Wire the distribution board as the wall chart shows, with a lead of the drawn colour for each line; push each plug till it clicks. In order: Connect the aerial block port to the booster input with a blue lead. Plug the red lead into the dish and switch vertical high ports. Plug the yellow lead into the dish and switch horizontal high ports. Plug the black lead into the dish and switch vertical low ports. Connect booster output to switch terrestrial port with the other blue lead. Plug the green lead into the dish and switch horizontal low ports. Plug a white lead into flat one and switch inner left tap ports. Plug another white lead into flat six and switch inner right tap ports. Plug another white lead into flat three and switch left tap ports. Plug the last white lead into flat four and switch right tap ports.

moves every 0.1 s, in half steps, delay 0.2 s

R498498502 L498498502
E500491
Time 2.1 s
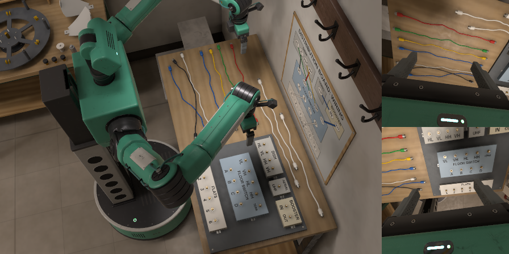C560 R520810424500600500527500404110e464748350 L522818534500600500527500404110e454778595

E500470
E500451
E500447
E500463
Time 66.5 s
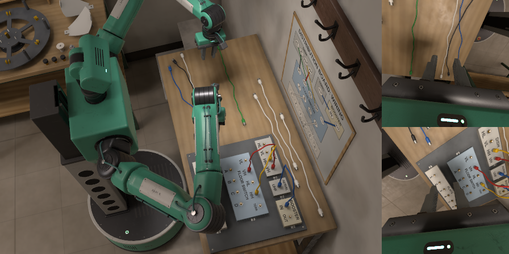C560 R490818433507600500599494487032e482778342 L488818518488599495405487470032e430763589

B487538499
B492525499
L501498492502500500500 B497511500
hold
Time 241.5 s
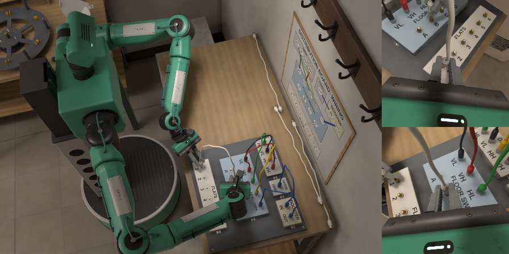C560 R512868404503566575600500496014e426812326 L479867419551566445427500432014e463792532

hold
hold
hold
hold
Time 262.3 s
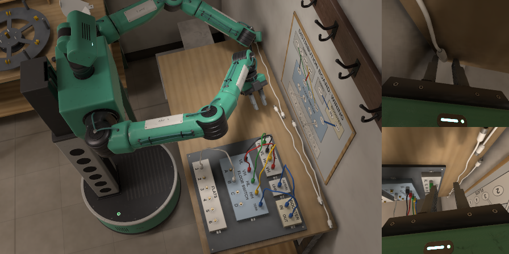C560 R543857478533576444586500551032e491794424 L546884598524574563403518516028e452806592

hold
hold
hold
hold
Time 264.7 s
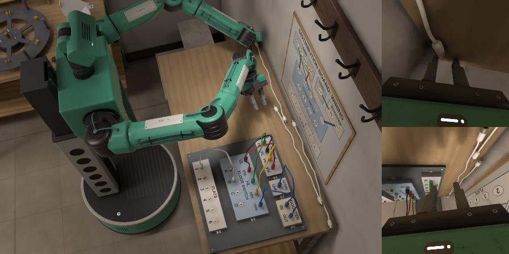C560 R543857478533576444586500551032e491794424 L546884598524574563403518516028e452806592

hold
hold
hold
hold
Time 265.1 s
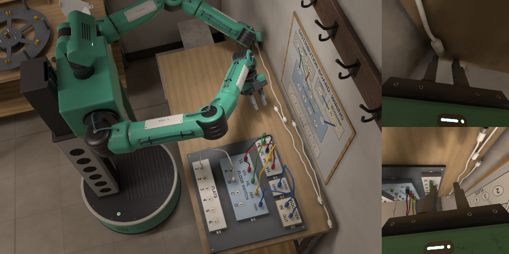C560 R543857478533576444586500551032e491794424 L546884598524574563403518516028e452806592

hold
hold
hold
hold
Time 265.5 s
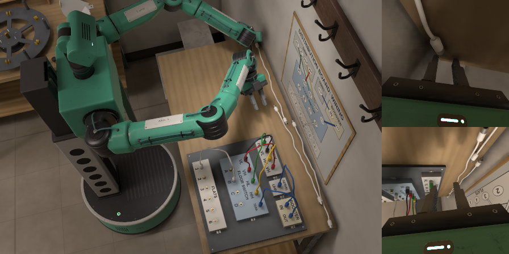C560 R543857478533576444586500551032e491794424 L546884598524574563403518516028e452806592

hold
hold
hold
hold
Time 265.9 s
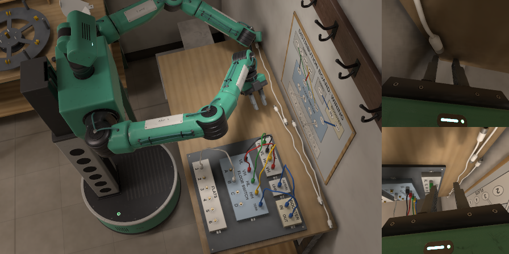C560 R543857478533576444586500551032e491794424 L546884598524574563403518516028e452806592

L500496490
L501492480
L503492472
L501496470
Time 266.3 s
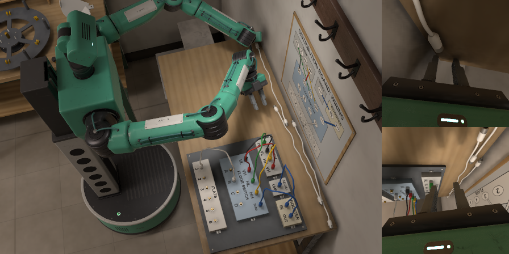C560 R543857478533576444586500551032e491794424 L546884598524574563403518516028e452806591

L500502476
L500506486e511506480
hold
L498502498
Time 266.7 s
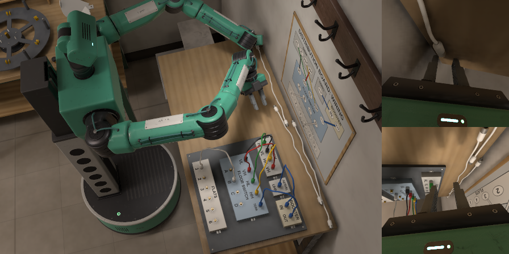C560 R543857478533576444586500551032e491794424 L547883592524574563403518516028e454806589

hold
hold
hold
hold
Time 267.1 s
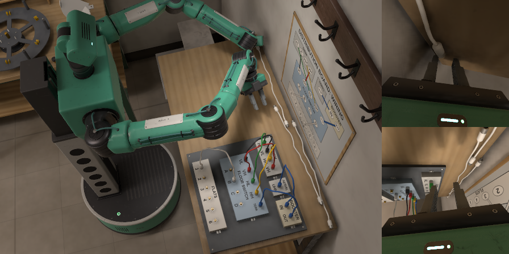C560 R543857478533576444586500551032e491794424 L547884591524574563403518516028e454806588

hold
L500496486
L505492470
L506492461
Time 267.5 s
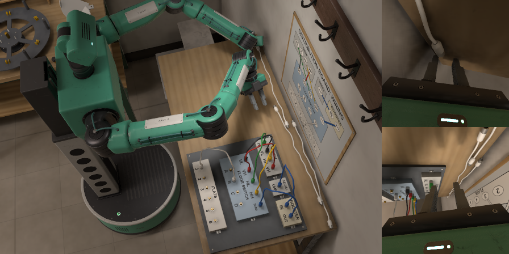C560 R543857478533576444586500551032e491794424 L547884591524574563403518516028e454806588

L505496458
L503502468
L501506480
L499504492
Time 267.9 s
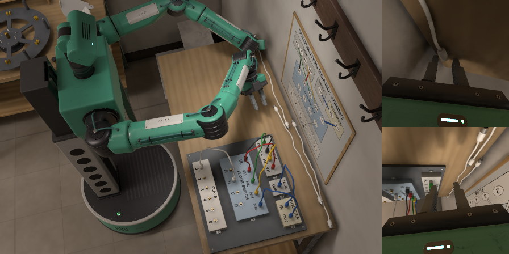C560 R543857478533576444586500550032e491794424 L549883584524574563403518516028e456806583

hold
L498502498
hold
hold
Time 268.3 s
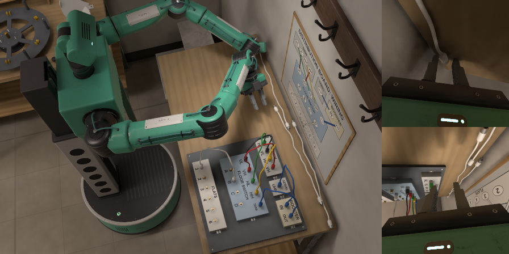C560 R543857478533576444586500551032e492794424 L550884582524574563403518515028e457807581

hold
hold
hold
hold
